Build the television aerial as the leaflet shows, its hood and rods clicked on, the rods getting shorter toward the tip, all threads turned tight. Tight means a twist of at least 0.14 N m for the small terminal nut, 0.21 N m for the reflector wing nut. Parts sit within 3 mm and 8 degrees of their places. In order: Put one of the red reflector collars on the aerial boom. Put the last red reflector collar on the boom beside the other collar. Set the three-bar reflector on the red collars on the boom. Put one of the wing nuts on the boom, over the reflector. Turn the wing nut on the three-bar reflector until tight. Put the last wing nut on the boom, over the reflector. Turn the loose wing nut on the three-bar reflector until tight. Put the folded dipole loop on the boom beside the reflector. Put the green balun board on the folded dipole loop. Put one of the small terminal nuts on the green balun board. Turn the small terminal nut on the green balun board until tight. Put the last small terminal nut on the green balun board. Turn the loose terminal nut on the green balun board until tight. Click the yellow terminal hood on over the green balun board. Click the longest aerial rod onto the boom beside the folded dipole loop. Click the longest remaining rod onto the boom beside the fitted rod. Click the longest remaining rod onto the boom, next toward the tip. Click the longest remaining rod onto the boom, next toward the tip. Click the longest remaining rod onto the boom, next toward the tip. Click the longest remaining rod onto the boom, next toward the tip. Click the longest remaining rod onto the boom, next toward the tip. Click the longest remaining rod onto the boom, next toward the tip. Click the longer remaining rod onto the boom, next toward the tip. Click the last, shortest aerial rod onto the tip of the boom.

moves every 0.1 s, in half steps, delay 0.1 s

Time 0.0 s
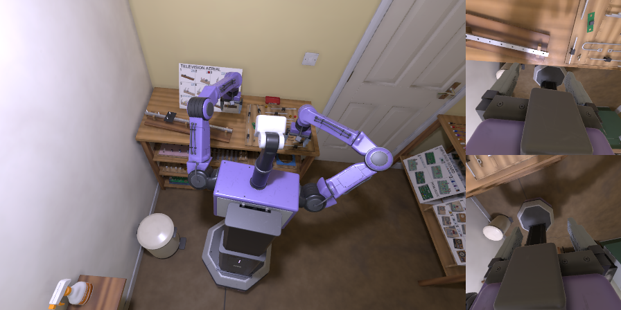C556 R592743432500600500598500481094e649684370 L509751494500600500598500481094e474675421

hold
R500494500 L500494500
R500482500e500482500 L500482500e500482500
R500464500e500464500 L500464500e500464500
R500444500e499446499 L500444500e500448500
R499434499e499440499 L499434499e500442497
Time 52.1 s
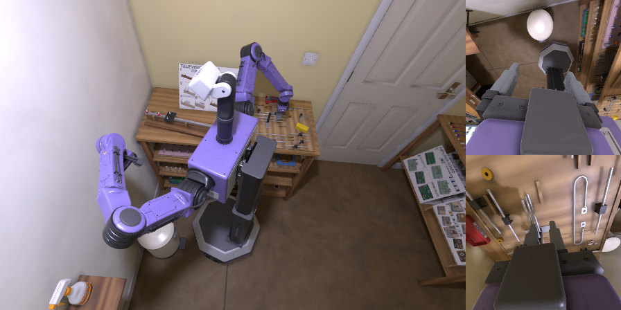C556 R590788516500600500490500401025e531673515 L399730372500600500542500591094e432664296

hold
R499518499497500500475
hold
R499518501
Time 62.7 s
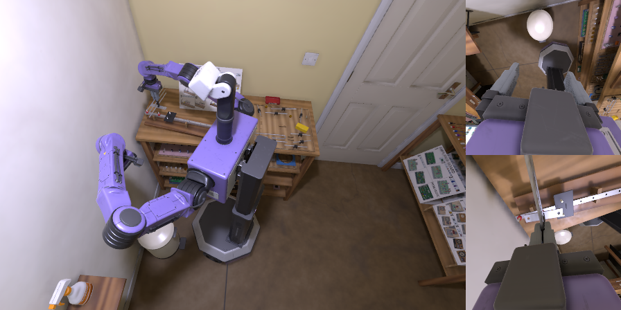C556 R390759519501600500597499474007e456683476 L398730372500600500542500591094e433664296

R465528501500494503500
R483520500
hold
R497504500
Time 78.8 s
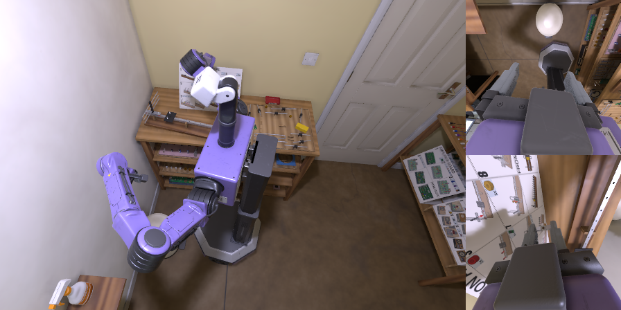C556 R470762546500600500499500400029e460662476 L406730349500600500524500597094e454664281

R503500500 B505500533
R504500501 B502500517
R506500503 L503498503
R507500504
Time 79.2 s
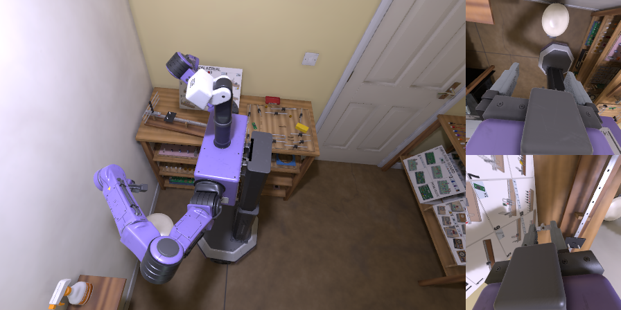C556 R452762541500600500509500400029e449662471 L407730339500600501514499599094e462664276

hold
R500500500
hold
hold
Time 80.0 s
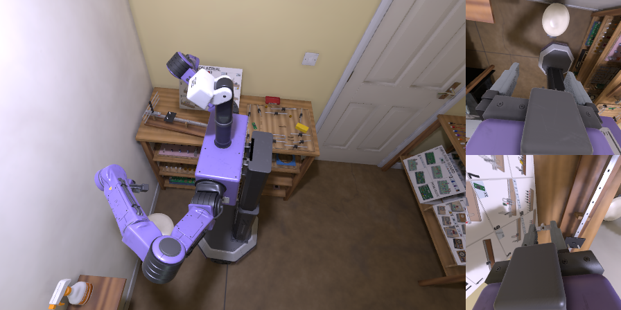C556 R452762542500600500509500400029e449662471 L408730339500600500514500599094e462664276

R477496494500466500500
R456494489500430500500
R432490485500394500500
R423488480500378500500e503490486
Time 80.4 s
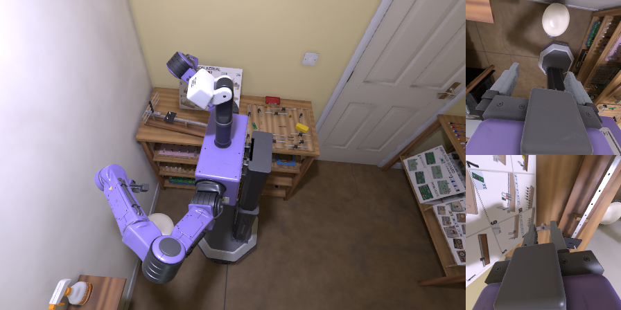C556 R450762541500600500522500403029e450661471 L408730339500600500514500599094e462664276

R417488480500370500500e504492487
R415488479499368501500e504492490
R415488479499366501500e506492497
R415488479499366501500e507492502
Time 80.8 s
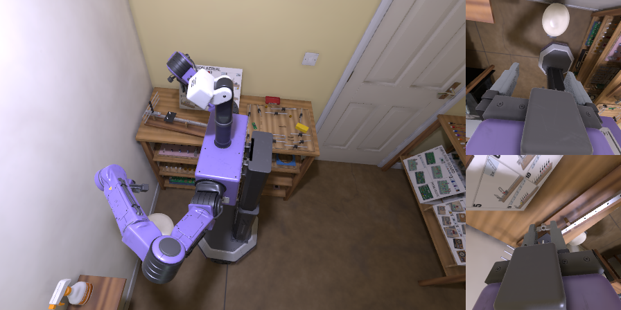C556 R436760538500600500584500446029e450659469 L408730339500600500514500599094e462664276

R417488480499366501500e507494504
R415488479500366500500
R415488479501366501500
R414488480501364501500
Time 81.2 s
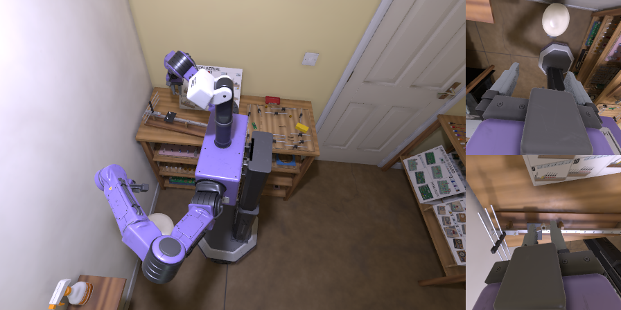C556 R422758534500600500599500516029e451659470 L408730339500600500514500599094e462664276

R414488480500366503500
R415486482499366501500
R417486480500366500500e497512523
R417486480500366500500e494516523
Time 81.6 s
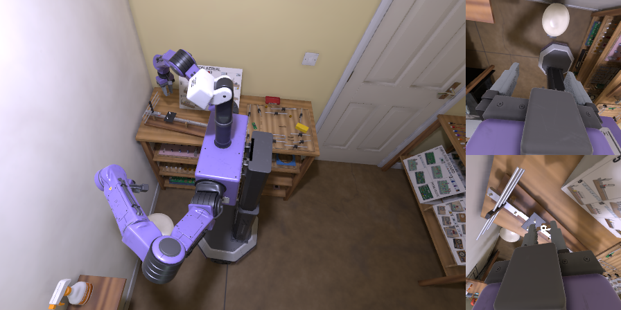C556 R411757532500600500569500572029e452659472 L408730339500600500514500599094e462664276

R415490479501366501500e491520522
R414492477501366501500e491524528
R410496479500366503500e485534531
R407502479499372501500
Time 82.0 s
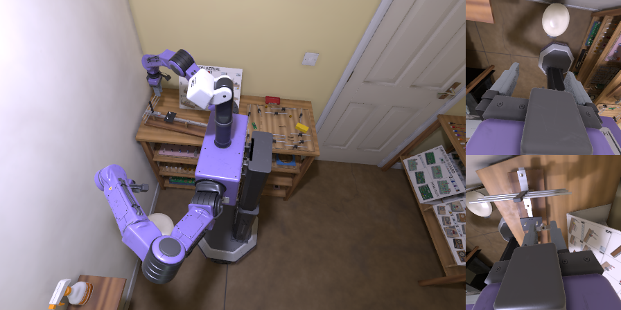C556 R397755528500600500503500600029e451662476 L408730339500600500514500599094e462664276

R397522477500400500500
R390548476500432500500
R403582477501464501500
R424608482500482503500
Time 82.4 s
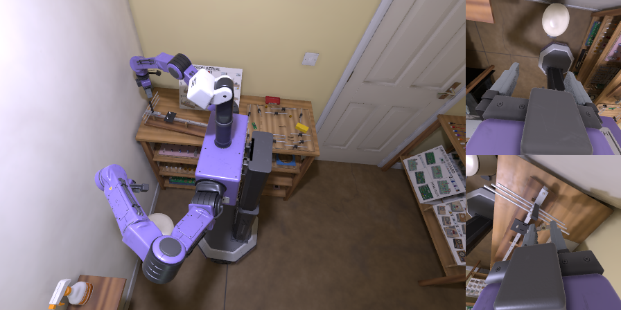C556 R382757525501600500446501584029e446672481 L408730339500600500514500599094e462664276

R455608488500494503500
R476588495
R490558498
R496534499
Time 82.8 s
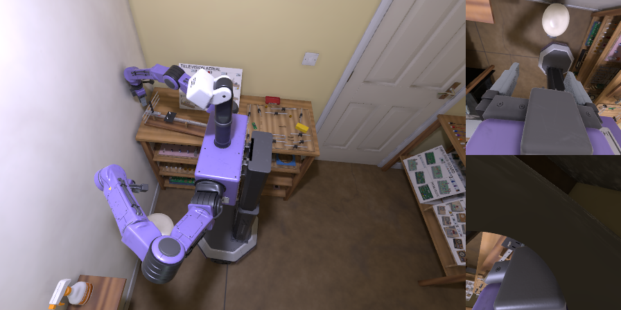C556 R372773522501600500439501580029e439687482 L407730339500600500514500599094e462664276

hold
hold
hold
hold
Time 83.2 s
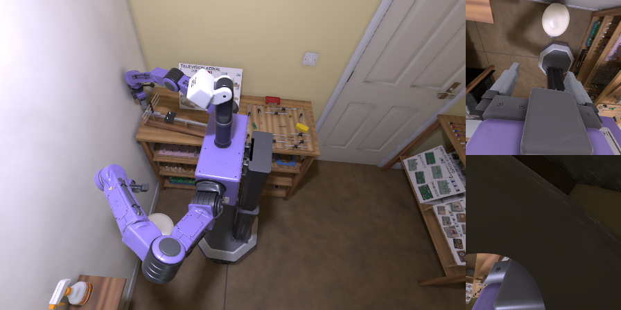C556 R371777522500600500440500580029e438690482 L408730339500600500514500599094e462664276

R511506497
R521512496
R521514496
R514514497
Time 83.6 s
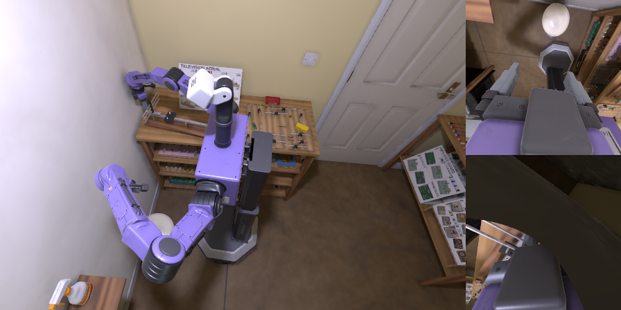C556 R373778522500600500440500580029e439688482 L408730339500600500514500599094e462664276

R506514500
R501516501
R500520500
R500522500
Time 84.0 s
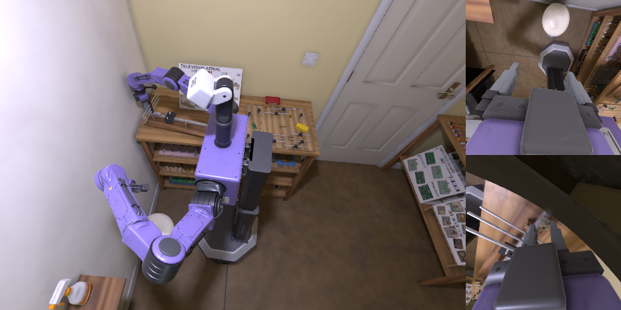C556 R374780522500600500440500580029e439689482 L408730339500600500514500599094e462664276

R501520499
R501516501
hold
hold
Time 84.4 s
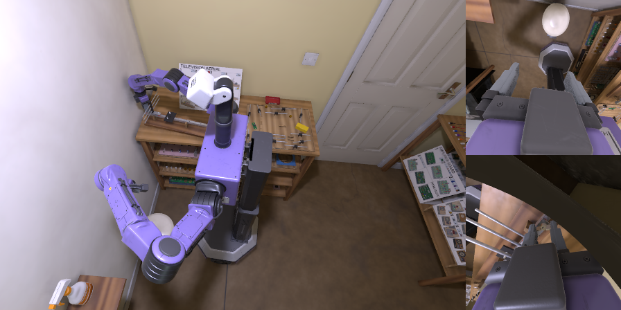C556 R374783522500600500440500580029e438691482 L408730339500600500514500599094e462664276

hold
hold
R503504500501546499500
R503504500501592499500
R503504500501630499500
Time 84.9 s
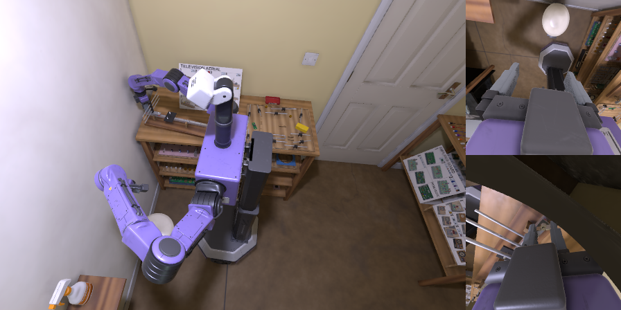C556 R374783522500600500443500582029e438691482 L408730339500600500514500599094e462664276

R503504500500646500500
R503504500500650500500e485510476
R503504500499652499500
R503504500499652499500
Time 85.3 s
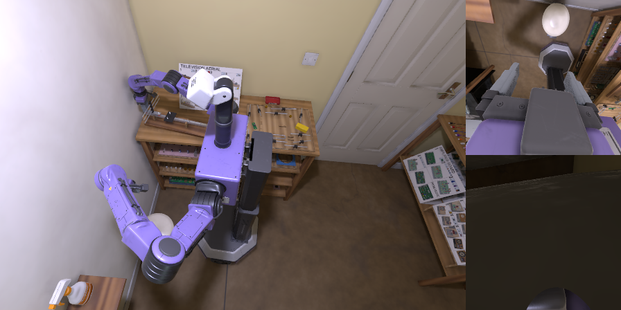C556 R374783522500600500512500599029e437691479 L408730339500600500514500599094e462664276

R503504500499654499500
R503504500499654499500
R503504500500654500500
R503504500500654500500
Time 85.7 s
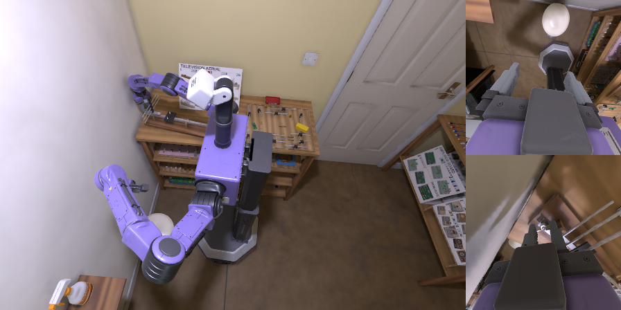C556 R374783522500600500581500559029e435693476 L408730339500600500514500599094e462664276

R503504500500646500500
R503504500500608500500
hold
hold
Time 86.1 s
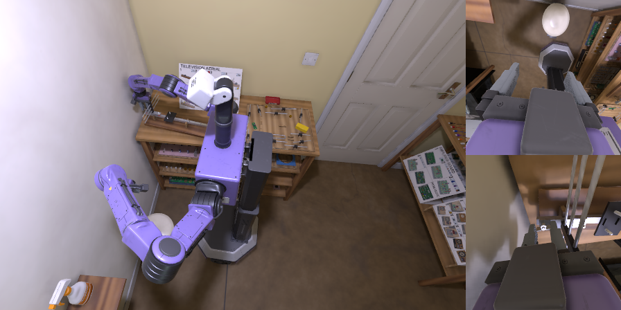C556 R374783522500600500598500481029e434694474 L408730339500600500514500599094e462664276

hold
hold
R500504500500502500500
hold
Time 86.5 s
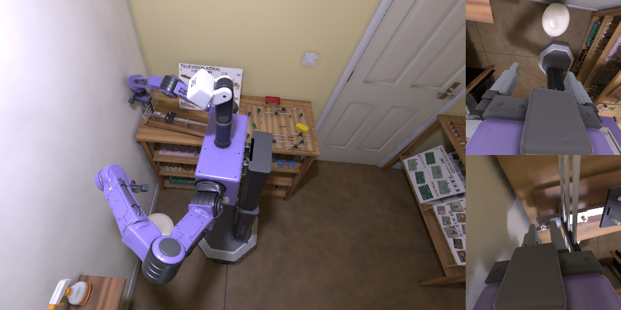C556 R374783522500600500597500475029e434694474 L408730339500600500514500599094e462664276

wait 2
R501504501500500500510
R501504501500500500506
hold
R500500500
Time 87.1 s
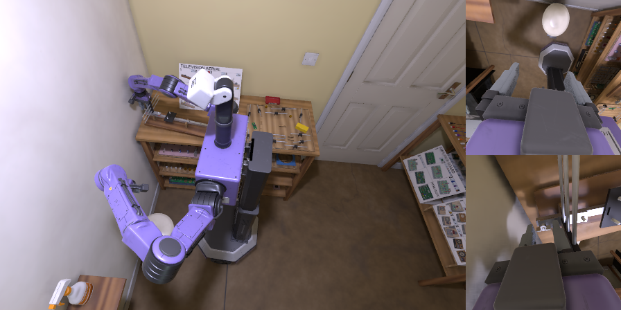C556 R374784522500600500597500475035e434694474 L408730339500600500514500599094e462664276

hold
hold
hold
R500498500500458500500e499500499
R500498500500414500500
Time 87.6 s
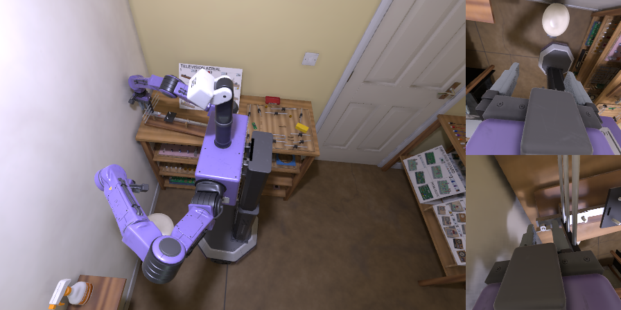C556 R374784522500600500597500475035e434694474 L408730339500600500514500599094e462664276

R500496500500378500500
R500496500499362499500
R500496500499358499500
R500498500500356500500
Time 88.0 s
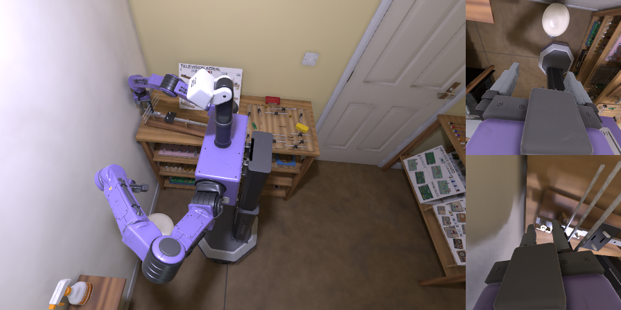C556 R374784522500600500589500545035e435693476 L408730339500600500514500599094e462664276

R500498500500356500500
R501500499500364500474e504494510
R501498499500400500500
R500500500500442500500
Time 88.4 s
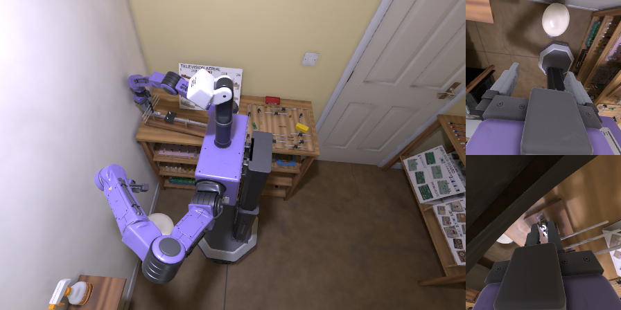C556 R374783522500600500542500591008e436692478 L408730339500600500514500599094e462664276

R500500500
hold
hold
hold
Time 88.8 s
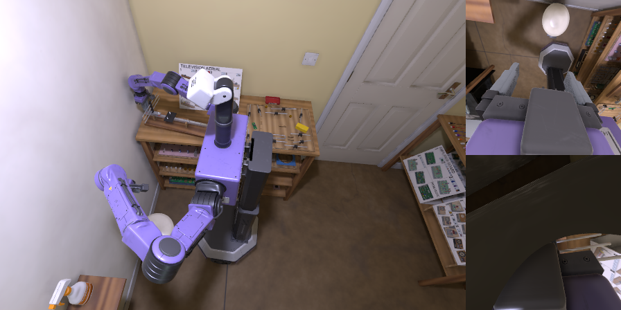C556 R374783522500600500526500596008e436692478 L408730339500600500514500599094e462664276

R500498500500544500500
R500498500500590500500
R500500500500626500500
R500500500500640500500
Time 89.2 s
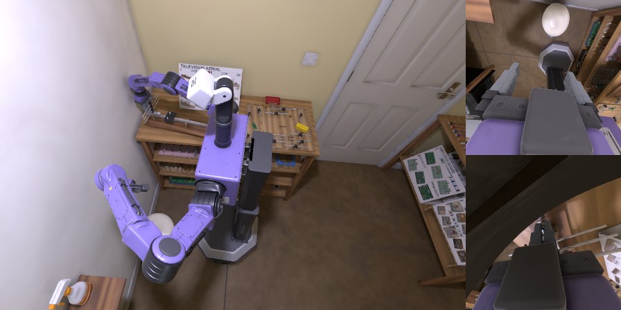C556 R374783522500600500558500581008e436692477 L408730339500600500514500599094e462664276

R500500500500644500500
R501500501500646500500
R501500501500648500500
R501500501500640500500e492510483
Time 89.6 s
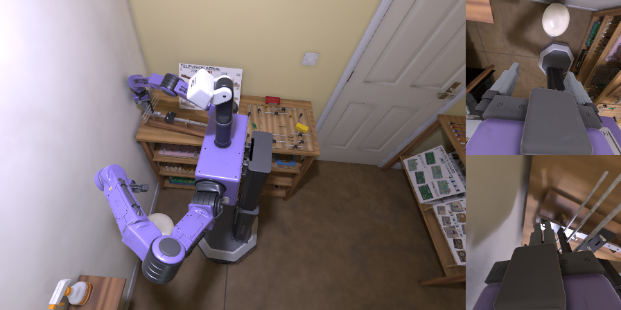C556 R374783522500600500597500526008e435693476 L408730339500600500514500599094e462664276

R501500501500604500500
hold
hold
hold
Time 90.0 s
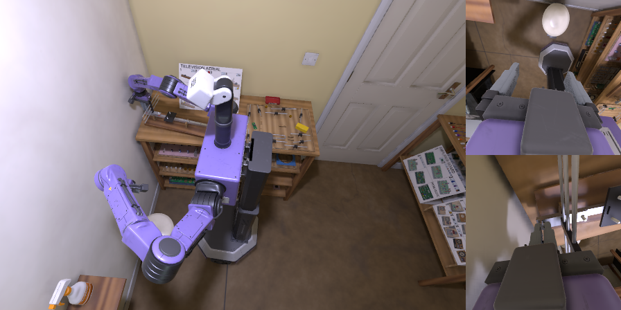C556 R374783522500600500596500473008e434694474 L408730339500600500514500599094e462664276

hold
hold
R500500500500450500527
R500500500500400500500
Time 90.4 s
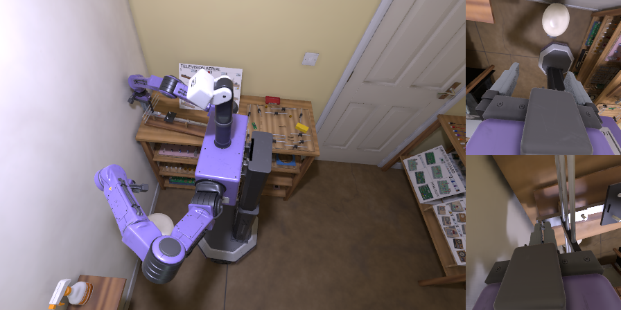C556 R374783522500600500596500472010e434694474 L408730339500600500514500599094e462664276

R500500500500358500500
R500500500500342500500
R500500500500338500500
R500498500500336500500e507492513
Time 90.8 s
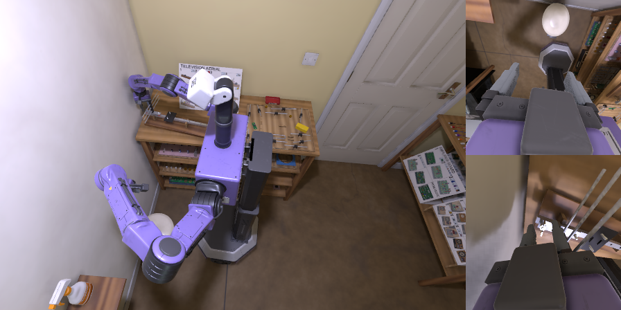C556 R374784522500600500586500552035e435693476 L408730339500600500514500599094e462664276

R500498500500336500500
R500500500500334500500
R499500499500334500500
R500500500500334500500
